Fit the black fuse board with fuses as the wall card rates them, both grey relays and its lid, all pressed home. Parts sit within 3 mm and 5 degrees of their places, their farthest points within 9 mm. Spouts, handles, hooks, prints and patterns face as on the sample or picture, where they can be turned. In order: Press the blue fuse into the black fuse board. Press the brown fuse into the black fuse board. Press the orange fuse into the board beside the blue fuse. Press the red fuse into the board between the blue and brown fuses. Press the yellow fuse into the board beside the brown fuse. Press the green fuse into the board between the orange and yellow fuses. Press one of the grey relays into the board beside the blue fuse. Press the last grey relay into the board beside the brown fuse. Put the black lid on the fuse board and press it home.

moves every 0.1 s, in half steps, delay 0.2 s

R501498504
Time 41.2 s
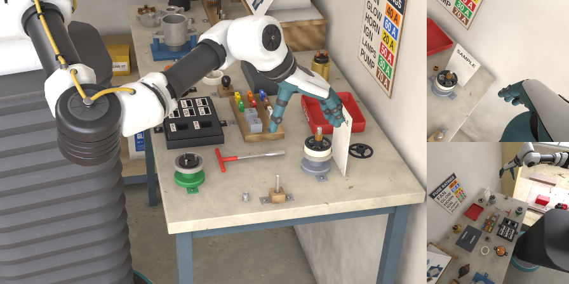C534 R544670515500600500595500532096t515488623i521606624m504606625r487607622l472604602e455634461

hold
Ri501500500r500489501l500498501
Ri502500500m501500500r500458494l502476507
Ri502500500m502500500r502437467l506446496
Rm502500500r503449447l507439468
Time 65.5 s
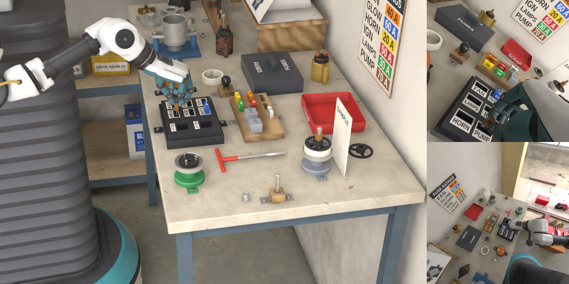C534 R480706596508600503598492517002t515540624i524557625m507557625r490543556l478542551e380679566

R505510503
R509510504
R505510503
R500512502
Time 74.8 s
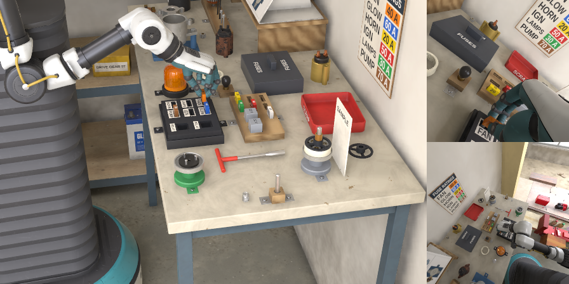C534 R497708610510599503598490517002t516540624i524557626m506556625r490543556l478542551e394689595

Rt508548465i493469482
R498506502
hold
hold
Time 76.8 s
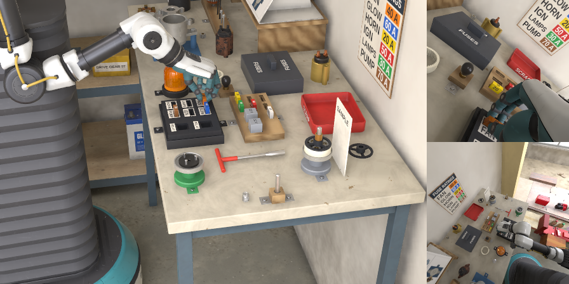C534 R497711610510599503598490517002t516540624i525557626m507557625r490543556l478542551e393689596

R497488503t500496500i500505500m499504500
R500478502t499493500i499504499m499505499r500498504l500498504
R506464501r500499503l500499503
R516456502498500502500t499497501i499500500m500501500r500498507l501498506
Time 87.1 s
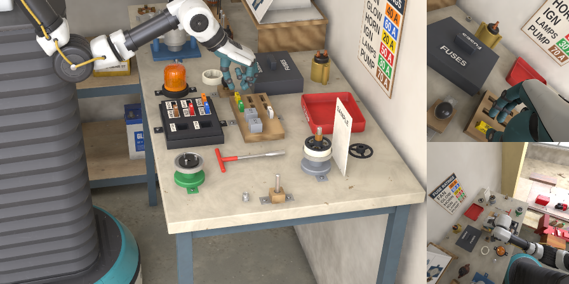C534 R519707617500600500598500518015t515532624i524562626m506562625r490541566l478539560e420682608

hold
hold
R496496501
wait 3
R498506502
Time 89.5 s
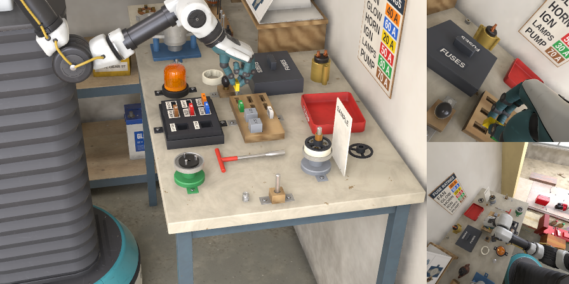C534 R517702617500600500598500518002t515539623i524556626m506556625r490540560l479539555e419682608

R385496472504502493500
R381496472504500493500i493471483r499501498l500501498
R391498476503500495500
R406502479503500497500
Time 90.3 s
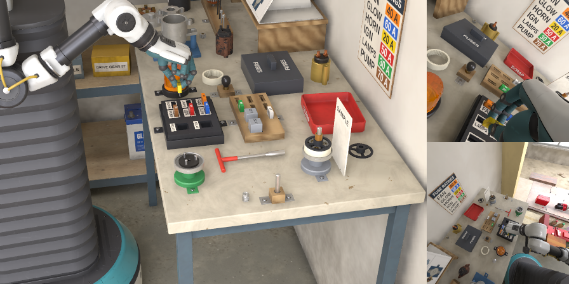C534 R480700607508600504598492516002t515539623i524556625m506556625r490542556l478541551e383688588

R500512502
hold
hold
hold
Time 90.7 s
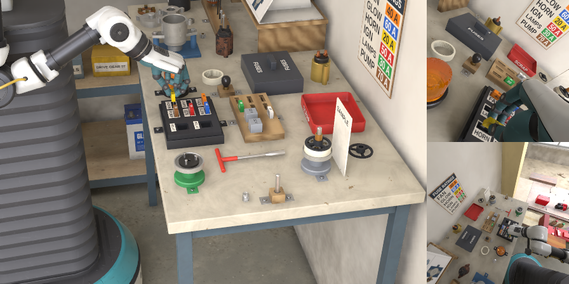C534 R478705607508600503598492516002t515539623i524556625m506556625r490542556l478541551e377688588

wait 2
R503498505
hold
R503498503
hold
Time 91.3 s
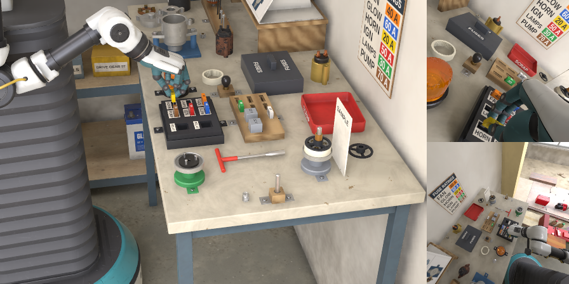C534 R478706607508600504598492516002t515539623i524556625m506556625r490542556l478541551e378688588

hold
hold
R497500503498502500500
R497502503
R497508503498502500500
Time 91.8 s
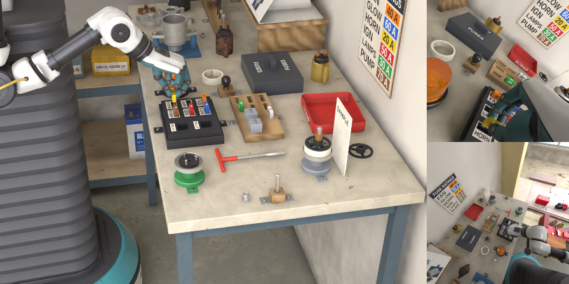C534 R478706607508600504598492516002t515539623i524556625m506556625r490542556l478541551e378688588

R500510502
R503512503
R508508502
R503508503
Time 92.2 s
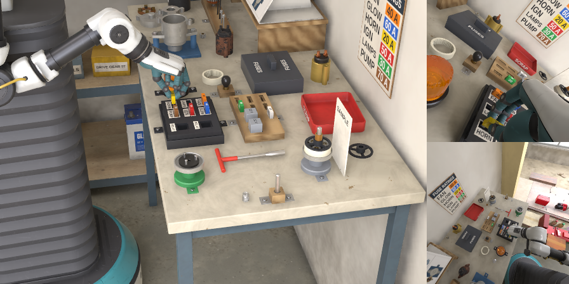C534 R478707607508600502599492515002t515539623i524556625m506556625r490542556l478541551e377688590

R500510502
R498510502
hold
Rt509547466i493470482r500501500l500501500
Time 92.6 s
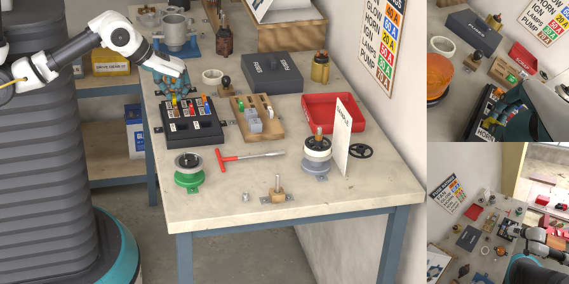C534 R478709607508600502599491515002t515539623i524556626m506556625r490542556l478541551e377688591

hold
hold
R500512502
R500518502
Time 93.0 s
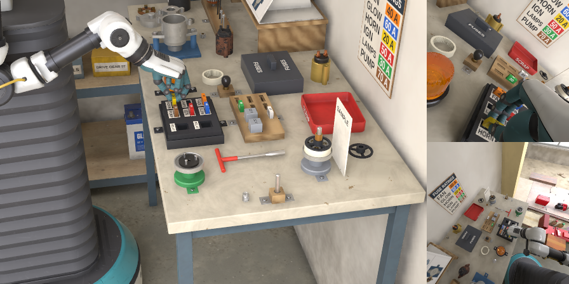C534 R478709607508600502599491515002t514539623i524556625m506556625r490543556l478542551e376688590

R500532502
R498544502
R498542502t510548464i494472484
hold
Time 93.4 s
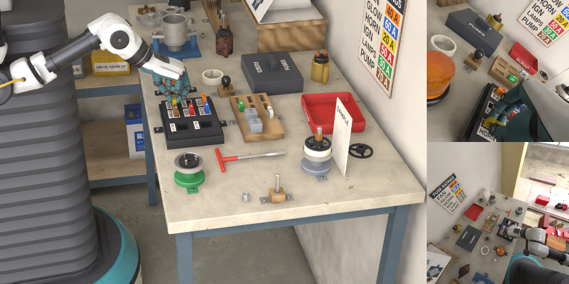C534 R478710607509600502598490515002t514539623i523556625m506556625r490543556l478542551e376688591

R500520500
R500506500
R500498502
R500492502
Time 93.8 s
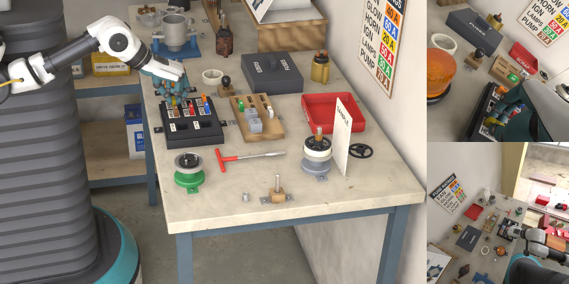C534 R478711607510599502598490515002t514539623i524556625m506556624r490543556l478542551e375688591

R500490502
hold
hold
R500494502t506540476i495478489m499480488
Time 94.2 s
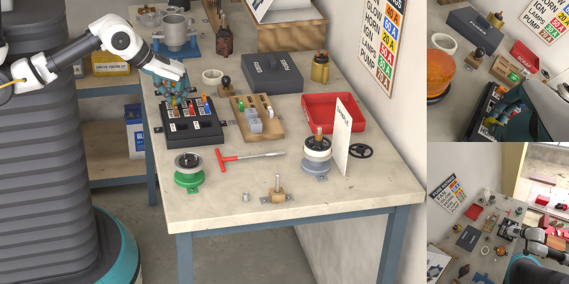C534 R478711607508600502599492515002t515539623i524556625m506556625r490543556l478542551e376688591

R500496502t502515494i498492497m500493496
Rt500499500i500501500m500501500
Rt500497500i499503500m500503500
R500486502t500496500i500505500m500505500
R502474502t500494500i500505499m500506500r500500503l501498503
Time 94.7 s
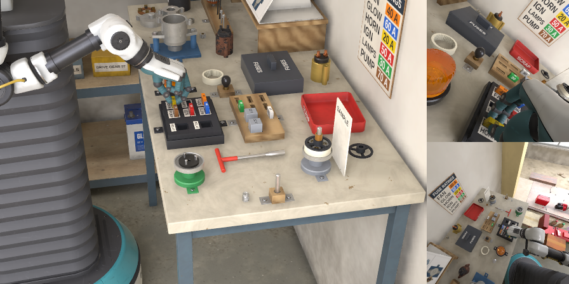C534 R478711607508600502599492515005t515538623i524557626m506557625r490543556l478542551e376688591

R512462503500500502500m500503500r500499504l500499503
R528458502t500498501i500501500r500498507l500499504
R559468503499498504500m500499500r500499504l500499502
R587486503499498506500r500501503l501498504
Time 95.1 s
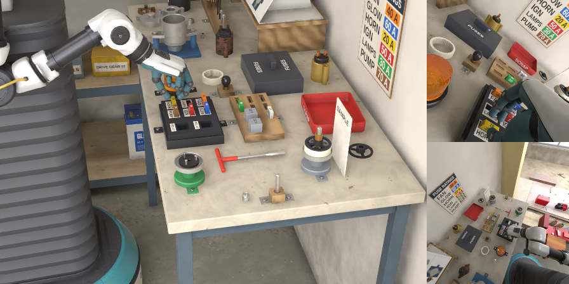C534 R479706607508600502599492515016t514532623i524562625m506563625r490542558l478541553e378688590

R610496502496498507500r500500502
R620498502496498507500r500500502l501499503
R618498504499498506500
R608498504499498506500r500499501l500500501
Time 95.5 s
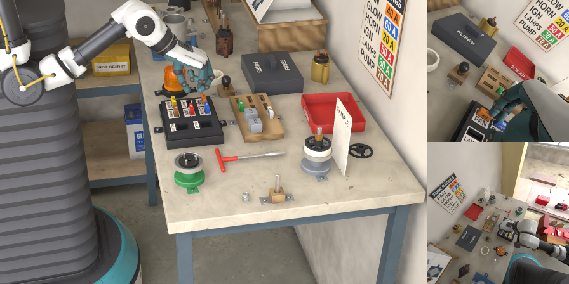C534 R494703607504600501599496516016t514532624i524562625m506562625r490542563l478539557e397688592

R584506502r500499501
R561512501
R534518502r500500501
R514516501
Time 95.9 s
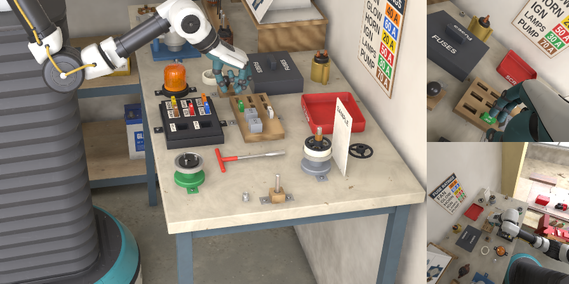C534 R516703607499600500598500518016t514532624i524562625m506562625r490541565l478539559e418682597

hold
R498502502
hold
hold
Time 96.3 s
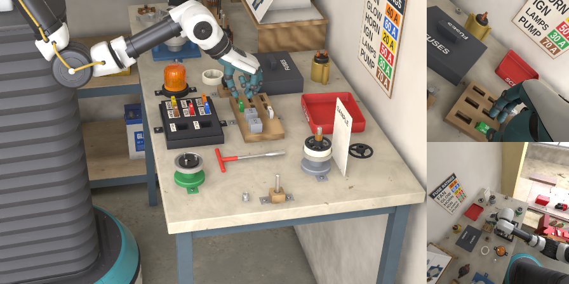C534 R521707607500600500598500517016t514532624i524562625m506562625r490540566l478539559e421681598

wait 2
R496496501
hold
R496496501
hold
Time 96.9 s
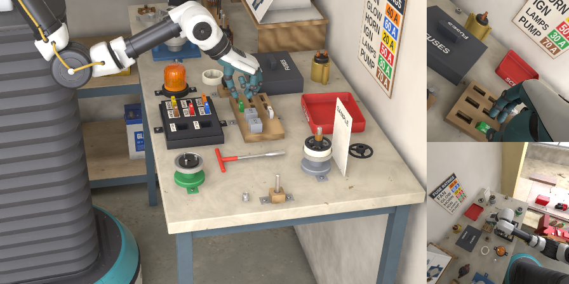C534 R520707607500600500598500517016t514532624i524562625m506562625r490540566l478539559e421681598

hold
R498506502
R498518502
R498528502
R498530502t501505500i500495500m500495500
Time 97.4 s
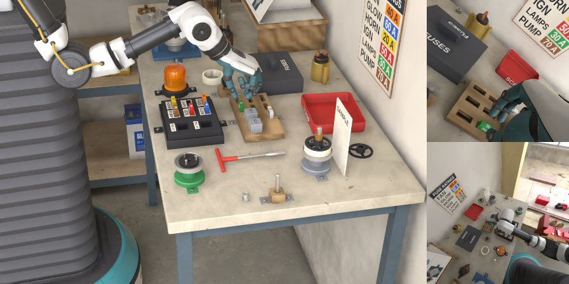C534 R520708607500600500598500517016t514532624i524562625m506562625r490540566l478539559e420681598

R498522502
R498512502t500505500i500494500m500495500
R498504502t500505500i500494500m500495500
Rt500501500i500499500m500499500
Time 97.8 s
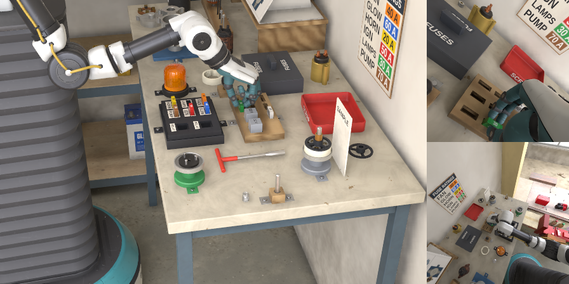C534 R520714607500600500598500517008t515535624i524558626m506558625r490540566l478539559e419682599

Rt503522491i498490495m499491495r500500498l501501499
R498496502t506541476i495480489m499482488r500500497l501501498
R498488502t509551462i494472484m498475483l501500497
R498474502t509549464i493473485r500500497l501500497
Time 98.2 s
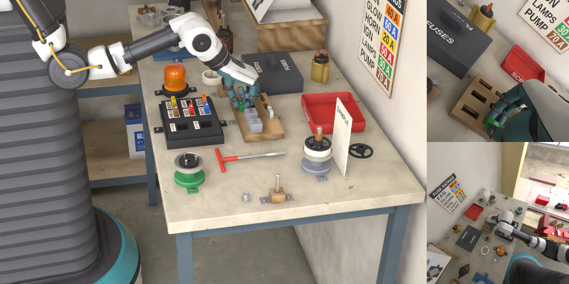C534 R520714607500600500598500517004t515538624i524556625m506556625r490541565l479539559e419682599

R498454502i492472485m499474484r500500497
R496436501i493471484l500500498
R485434501m498474483r500500497l500500498
R469440503500500498500
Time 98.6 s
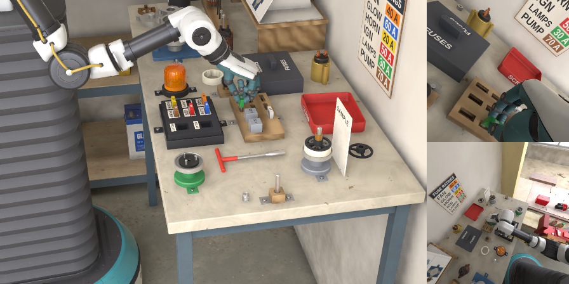C534 R520709607500600500598500517002t516540623i524557626m506557625r490540561l479539555e419682599

R441462505501500496500r500501497l500501498
R417482506501500494500
R401494504504502493500
R396496506504502493500t508547465r500501498l500501499
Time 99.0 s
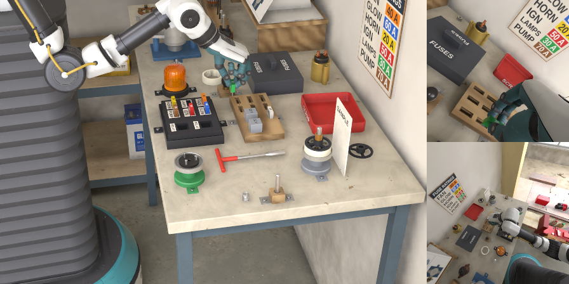C534 R512699607502600501598498517002t516540623i524557626m506557625r490541558l479540553e417683596

R404500507503502495500
R421504507503500497500
R445518506i493470483r499501499l500501499
R467530503500500500500
